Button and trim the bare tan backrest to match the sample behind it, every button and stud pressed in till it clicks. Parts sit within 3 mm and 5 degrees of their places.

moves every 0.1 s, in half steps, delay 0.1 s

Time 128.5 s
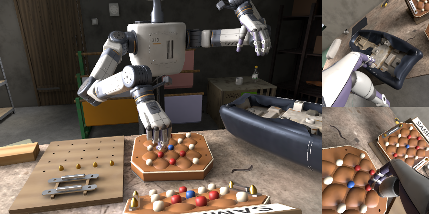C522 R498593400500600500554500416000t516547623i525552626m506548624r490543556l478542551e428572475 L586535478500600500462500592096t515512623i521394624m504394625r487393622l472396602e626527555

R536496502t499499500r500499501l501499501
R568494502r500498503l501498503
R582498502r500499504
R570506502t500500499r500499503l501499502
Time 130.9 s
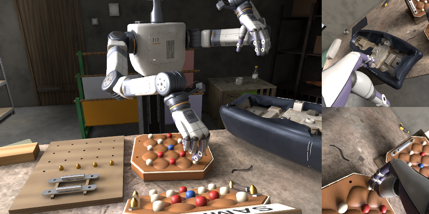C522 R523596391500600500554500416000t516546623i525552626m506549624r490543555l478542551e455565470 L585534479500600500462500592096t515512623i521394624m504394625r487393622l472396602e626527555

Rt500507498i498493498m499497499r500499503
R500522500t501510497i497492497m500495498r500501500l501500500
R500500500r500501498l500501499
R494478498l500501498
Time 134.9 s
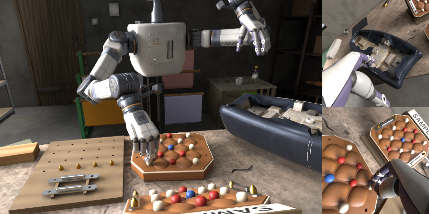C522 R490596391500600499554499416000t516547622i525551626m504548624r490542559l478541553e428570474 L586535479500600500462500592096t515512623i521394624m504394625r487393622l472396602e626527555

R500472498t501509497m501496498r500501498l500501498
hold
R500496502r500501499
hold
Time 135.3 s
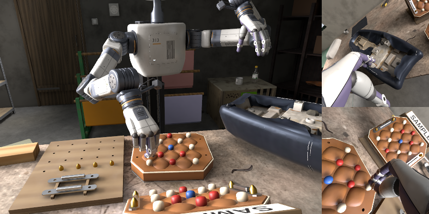C522 R490593391500600500554500416000t516547622i524552626m506548624r490543557l478542551e428568473 L586535479500600500462500592096t515512623i521394624m504394625r487393622l472396602e626527555

R498500498
R486488495500504500500t500504499i498495498m500499499r500499501l501499501
R466470494500508500500t499493501i499504499m500508500r500498504l501498504
R437466489500514500500t498483502i500511500m500516502r500499506l500499505
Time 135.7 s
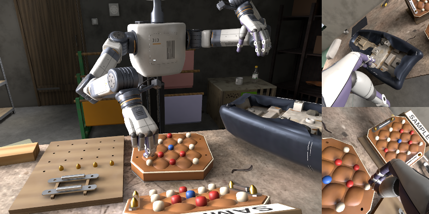C522 R488591390500600500552500415000t516547622i524553626m506549624r490543557l478541552e428568473 L586535478500600500462500592096t515512623i521394624m504394625r487393622l472396602e626527555

R411476481500518500500t498481502i500512500m500516502r500498507l500498507
R393490476500520500500r500499505
R389498476500522500500t500494500i500504500r500499503
R389502478500522500500i499500499m500500499r500500502e447488515
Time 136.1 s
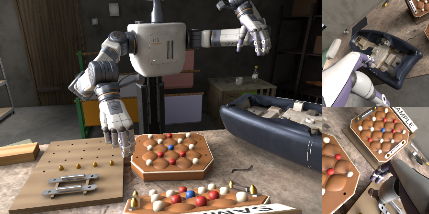C522 R470587386500600500542500409021t514529624i524565626m506565626r490540565l478539559e420566474 L586535479500600500462500592096t515512623i521394624m504394625r487393622l472396602e626527555

R391504478500522500500
R393506478500522500500
R397510478500522500500
R415512483500522502500
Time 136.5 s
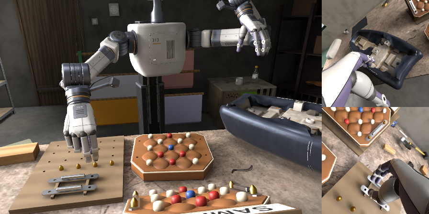C522 R449588382500600500527500404021t515529624i523564625m506565625r490540566l479539559e411564477 L586535479500600500462500592096t515512623i521394624m504394625r487393622l472396602e626527555

R435510486500520502500
R462506492500514500500
hold
hold
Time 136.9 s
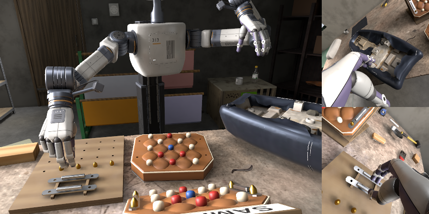C522 R437589380500600500516500401021t515529624i523564625m506565625r490540566l479539559e407563478 L586535479500600500462500592096t515512623i521394624m504394625r487393622l472396602e626527555

hold
R500526500500502502500
R500548500
R500558500500502500500
R500546498
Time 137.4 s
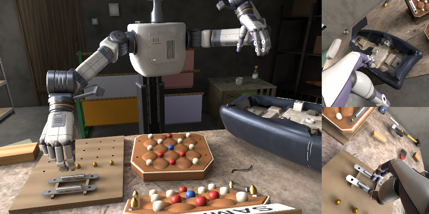C522 R437594380500600500515501401021t515529624i523564625m506565625r490540566l479539559e407565479 L586535479500600500462500592096t515512623i521394624m504394625r487393622l472396602e626527555

R500536500
R500524502
R500512502
R500504500
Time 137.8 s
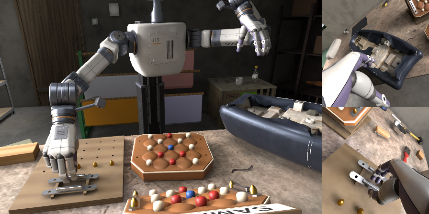C522 R437601380500600500514500401021t515529624i523564625m506565625r490540566l479539559e407567480 L586535479500600500462500592096t515512623i521394624m504394625r487393622l472396602e626527555

hold
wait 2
Rt500504500i500496500m500496500
hold
Rt500504500m500496500
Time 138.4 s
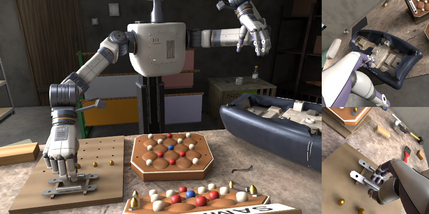C522 R437602380500600500514500401019t515529624i523564625m506564625r490540566l479539559e407568480 L586535479500600500462500592096t515512623i521394624m504394625r487393622l472396602e626527555

Rt500503500i500496500m500496500
Rt500503500i500496500m500496500
Rt500503500i500496500m500496500
Rt500503500i500496500m500495500
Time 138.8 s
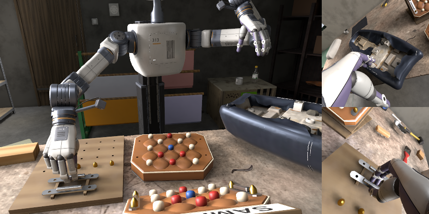C522 R437602380500600500514500401009t515534624i523558625m506558625r490540566l479539559e407568480 L586535479500600500462500592096t515512623i521394624m504394625r487393622l472396602e626527555

Rt500499500i500496500m501500500
Rt500503499i500499500m500499499
Rt501508498i499499499m500498498r500500497l500501498
R500498500m499497499l501500497
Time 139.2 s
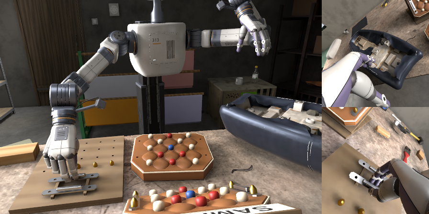C522 R437602379500600500514500401008t515533624i524556626m507557625r490540566l479539559e407568480 L586535479500600500462500592096t515512623i521394624m504394625r487393622l472396602e626527555

R500488500t501508498i500498499m500496499r500500497l501501497
R502472500i500497499r500500497l501501498
R506454502500498500500i500496499m500495498l500500498
R522442507500488500500r500500497l500500498
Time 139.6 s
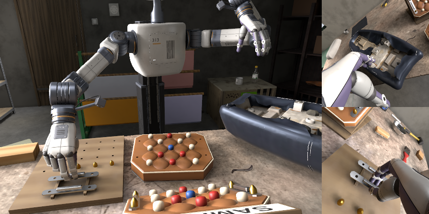C522 R437600380500600500514500401007t515536624i524557625m507557626r490541562l479540556e407567480 L586535478500600500462500592096t515512623i521394624m504394625r487393622l472396602e626527555

R547434517500474500500
R575446526500462500500r500501497l500501498
R594470533500458500500
R604490536500458500500
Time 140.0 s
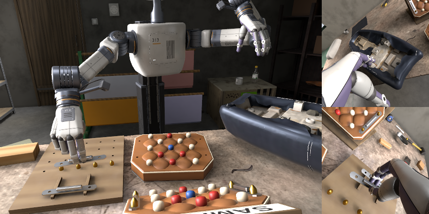C522 R445588382500600500529500404006t515535624i524557625m507557626r491541559l479540554e408564478 L586535479500600500462500592096t515512623i521394624m504394625r487393622l472396602e626527555

R606498538500458500500t500506498r499501499l500501499e525506489
R604500538500458500500
R604500538502458500500
R604500538502458498500
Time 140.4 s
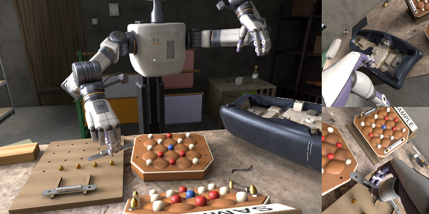C522 R466587390499600499555500417006t515535624i524556625m507557626r490542558l478541552e413565476 L586535479500600500462500592096t515512623i521394624m504394625r487393622l472396602e626527555

R606500538502458498500
R604500536500458498500
R606498538500458500500
R604500538500460500500
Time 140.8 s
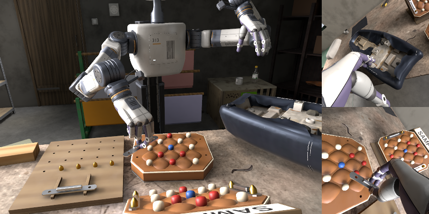C522 R487587397500600500577500436006t515535624i524556625m507557626r490542558l478541552e422566473 L586535479500600500462500592096t515512623i521394624m504394625r487393622l472396602e626527555

R604500538500460500500
R606502538500458500500
R604502538500458500500
R604506538500458498500
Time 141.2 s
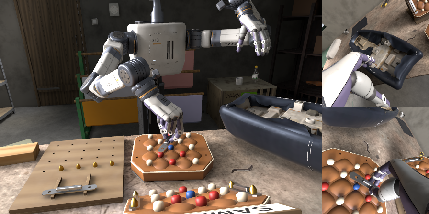C522 R507587405500600500592500460006t515535624i524556625m507557626r490542558l478541552e435566470 L586535479500600500462500592096t515512623i521394624m504394625r487393622l472396602e626527555

R600512536500460498500
R588516531500460500500
R569516524500458500500
R541510514500466500500
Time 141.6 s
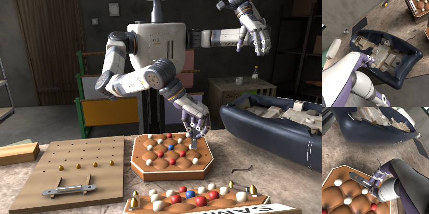C522 R527589412500600500599500487006t515535624i524556625m507557626r490542558l478541552e451564469 L586535479500600500462500592096t515512623i521394624m504394625r487393622l472396602e626527555

R520506507
hold
R498500500
hold
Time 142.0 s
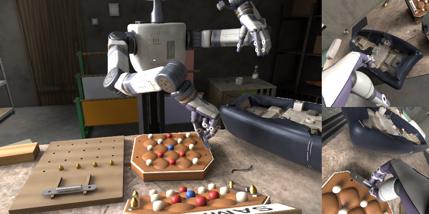C522 R533591414500600500600500503006t515535624i524556625m507557626r490542558l478541552e457561469 L586535479500600500462500592096t515512623i521394624m504394625r487393622l472396602e626527555

R500502500
R500514500500502500500
R500528502
R500534502500502500500t501506498m499495497
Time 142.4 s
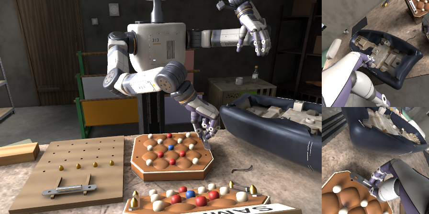C522 R533591414500600500600500502006t515535624i524556625m507557626r490542558l478541552e457562469 L586535479500600500462500592096t515512623i521394624m504394625r487393622l472396602e626527555

R500532502
R500522500
R500516500
R500510500
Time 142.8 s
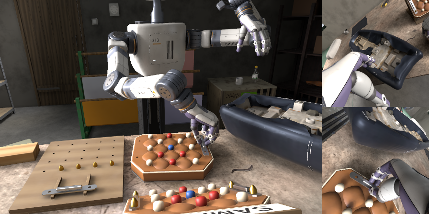C522 R533597414500600500600500501007t515535624i524556625m506557625r490542558l478541552e456565470 L586535479500600500462500592096t515512623i521394624m504394625r487393622l472396602e626527555

R500508500
hold
hold
R500502500t501503499i499499499m500498499
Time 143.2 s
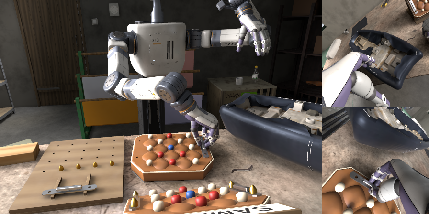C522 R533599414500600500600500501007t515534624i524556625m506556625r490542558l478541552e457565470 L586535479500600500462500592096t515512623i521394624m504394625r487393622l472396602e626527555

R500500500t500501500i500501500m500500501
R500498500t500498500i500502500m500502500
R500494500t500496500i500504500m500504500
R500488500t500493500i500509500m500509500r500500502l500500502
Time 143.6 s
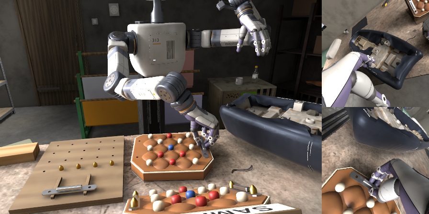C522 R533599414500600500600500501009t515533624i524557625m506557625r490542558l478541552e456565470 L586535479500600500462500592096t515512623i521394624m504394625r487393622l472396602e626527555

R498478500500502500500t500495500i500508500r500500503l500498504
R488462497500506500500t500498500m500505500r500499504l500499503
R470448492500512500500r500500504l501498503
R441452487500524500500r500500502l501499503
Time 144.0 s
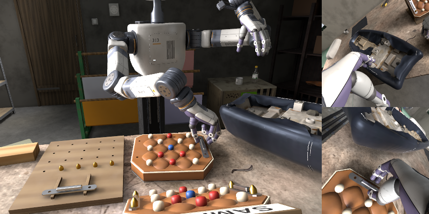C522 R532595414500600500600500500023t515528624i524566625m506566625r490542561l478540555e456564470 L586535479500600500462500592096t515512623i521394624m504394625r487393622l472396602e626527555

R411464481500534500500r500500502l501499503e416506499
R393482476500538500500r500500502e401512507
R389492476500538498500
R387500476502540500500r500500501l500500501
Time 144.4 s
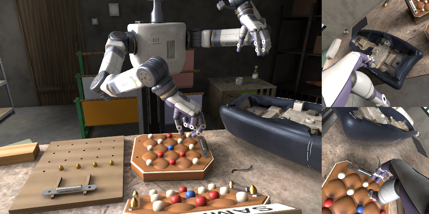C522 R517587410500600499598500480023t515528624i524566625m506566625r490541564l479539559e441565470 L586535479500600500462500592096t515512623i521394624m504394625r487393622l472396602e626527555

R389500476502540500500r500499501
R389500476500540500500
R389502476500540500500r500499501
R387504476500540500500
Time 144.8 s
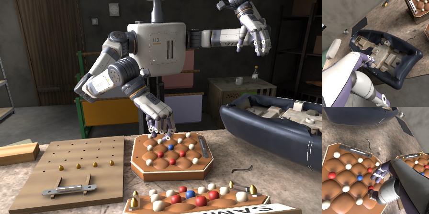C522 R495587406500600500589500454023t515528624i524566625m506566625r490541565l478539559e424568474 L586535479500600500462500592096t515512623i521394624m504394625r487393622l472396602e626527555

R389508476500540500500
R393514476500540500500
R399520478500538502500
R417520481500538502500
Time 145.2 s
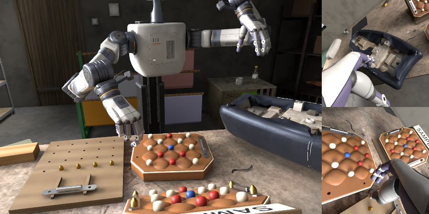C522 R473588401501600500572499431023t515528624i524566625m506566625r490540566l479539560e410568479 L586535479500600500462500592096t515512623i521394624m504394625r487393622l472396602e626527555

R441518489500536500500
R468512494500526500500
R488506497
hold
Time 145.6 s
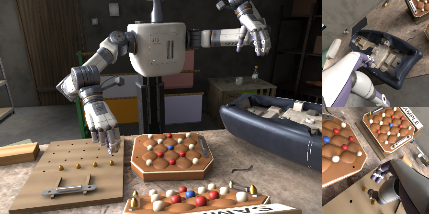C522 R460592398501600500554500416023t515528624i524566625m506566625r490540566l479539560e403569484 L586535479500600500462500592096t515512623i521394624m504394625r487393622l472396602e626527555

hold
hold
R500524502
R500546502
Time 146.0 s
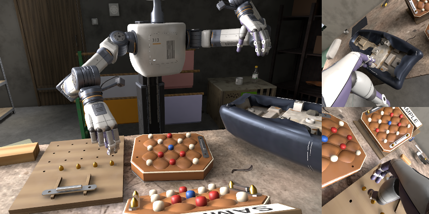C522 R460592398500600500554500416023t515528624i524566625m506566625r490540566l479539560e403569484 L586535479500600500462500592096t515512623i521394624m504394625r487393622l472396602e626527555

R500558502
R500548500
R500536500
R500524500
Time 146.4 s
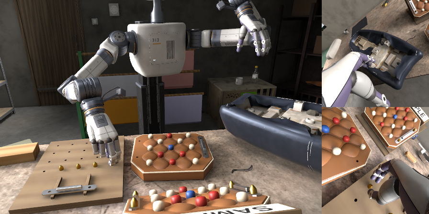C522 R460602398500600500554500416023t515528624i524566625m506566625r490540566l479539560e403572486 L586535479500600500462500592096t515512623i521394624m504394625r487393622l472396602e626527555

R500512500
hold
hold
R500502500t500504500i500496500m500496500
hold
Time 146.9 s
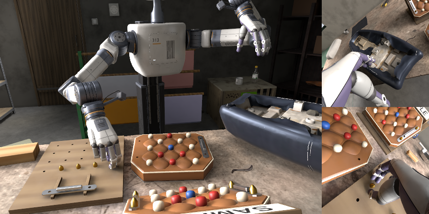C522 R460604398500600500554500416023t515528624i524566625m506566625r490540566l479539560e403573486 L586535479500600500462500592096t515512623i521394624m504394625r487393622l472396602e626527555

Rt500504500i500496500m500496500
Rt500504500i500496500m500495500
Rt500504500i500496500
Rt500504500i500495500m500495500
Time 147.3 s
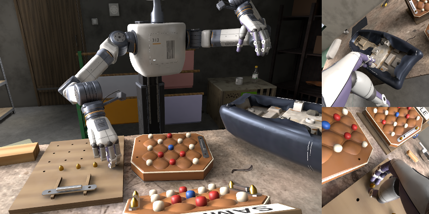C522 R460604399500600500554500416013t515532624i524561625m506560625r490540566l479539560e403573486 L586535479500600500462500592096t515512623i521394624m504394625r487393622l472396602e626527555

Rt500505500i500495500m500495500
Rt500505500i500495500m500495500
Rt500504500i500495500m501500500
Rt500504498i500499499m500499499
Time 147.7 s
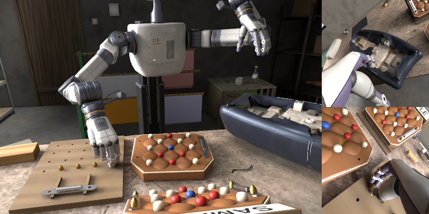C522 R460604398500600500554500416006t515534625i524556626m506555626r490540566l479539560e403573486 L586535479500600500462500592096t515512623i521394624m504394625r487393622l472396602e626527555

Rt500508497i499498498m500497498r500500498l500501498
Rr500500497l501500497
Ri499497499l501500497
R500494500r500500497l501500498
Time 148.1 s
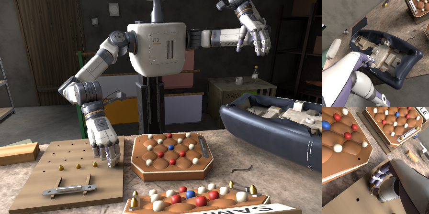C522 R460604399500600500554500416005t515535624i524556625m506556625r490540564l479539557e403573486 L586535479500600500462500592096t515512623i521394624m504394625r487393622l472396602e626527555

R502482498
R504458498500496500500t501507499m500496499r500501497l500501498
R510440501500490500500
R534426502500480500500
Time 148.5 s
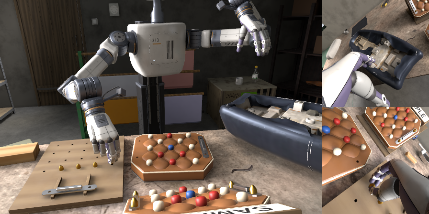C522 R460599398500600500555500417005t515535625i524556625m507555625r490541561l479540555e404572485 L586535478500600500462500592096t515512623i521394624m504394625r487393622l472396602e626527555

R564428503500472500500
R596450503500468500500
R612476502500466500500
R620494503500466500500
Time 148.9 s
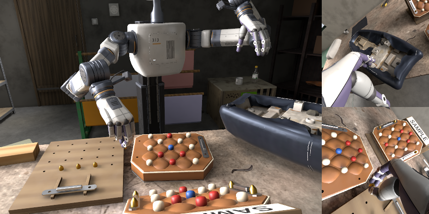C522 R474587399500600500570500428005t515535625i524556625m507555626r490541560l479540554e410568479 L586535479500600500462500592096t515512623i521394624m504394625r487393622l472396602e626527555

R620498505500468500500
R622500507500468500500
R622500505500468500500
R620502505500466500500
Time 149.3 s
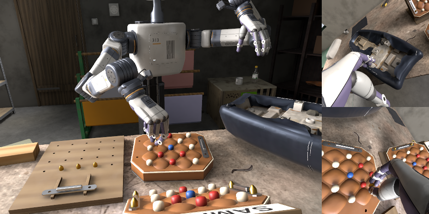C522 R498587400500600500584500446005t515535625i524556625m507555626r490541560l479540554e427567472 L586535479500600500462500592096t515512623i521394624m504394625r487393622l472396602e626527555

R620504505500466498500
R618508504500468498500
R612514504498468500500
R592518503498468500500
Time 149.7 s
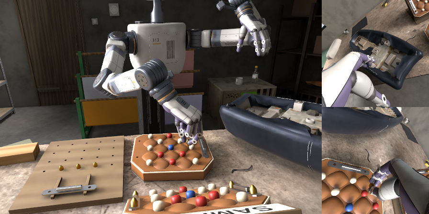C522 R521588401500600501594500466005t515535625i524556625m507555626r490541560l479540554e447562468 L586535479500600500462500592096t515512623i521394624m504394625r487393622l472396602e626527555

R568518504498470500500
R536510502500480500500
hold
R500500498
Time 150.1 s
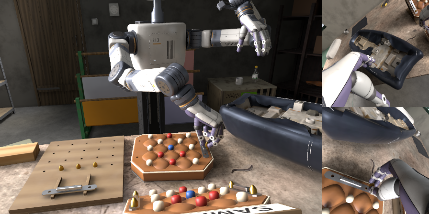C522 R533591401499600500599501483005t515535625i524556625m507555626r490541560l479540554e463555468 L586535479500600500462500592096t515512623i521394624m504394625r487393622l472396602e626527555

hold
hold
hold
R496510500
